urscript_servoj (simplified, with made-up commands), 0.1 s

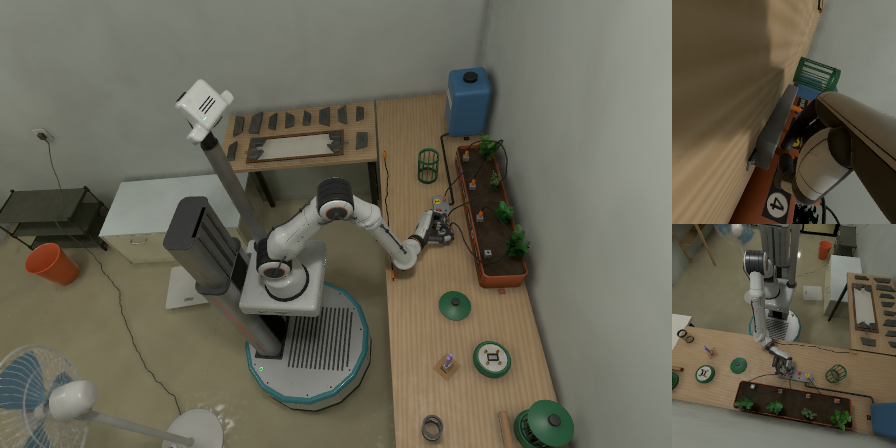R joints -11 38 121 -32 -69 -40, 674 270 43, 90 25 -36, -26 96 1, 0, tips 20 54 153, 26 79 157, 9 64 89, -14 60 80, -31 59 73. Torso joints 478. Base. Camera 503 -638 1402, -18 55 -81, 98 10 -14
servoj([-0.1838, 0.6548, 2.1117, -0.5515, -1.2101, -0.7038])
rq_move(255)
set_thumb([0.020, 0.054, 0.153])
set_index([0.026, 0.079, 0.157])
set_middle([0.009, 0.064, 0.089])
set_ring([-0.014, 0.060, 0.080])
set_little([-0.031, 0.059, 0.073])
set_torso([0.478])
set_base([0.000, 0.000, 0.0000])

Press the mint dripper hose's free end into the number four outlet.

servoj([-0.1862, 0.6535, 2.1181, -0.5535, -1.1969, -0.7073])
set_thumb([0.028, 0.077, 0.140])
set_index([0.031, 0.055, 0.142])
set_ring([-0.014, 0.061, 0.080])
set_little([-0.030, 0.059, 0.073])
set_torso([0.477])
set_base([0.000, 0.000, -0.0001])
